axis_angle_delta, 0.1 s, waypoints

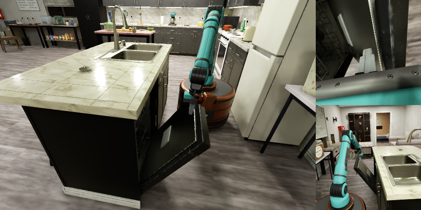R 756 495 634, 3 -4 -100, -72 69 -5, 0. Camera 1332 1000 1131, -48 -71 -52, -83 55 2

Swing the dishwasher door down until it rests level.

position: 0.6 0.0 -1.7; rotation: 0.73 0.69 -0.03 2.9
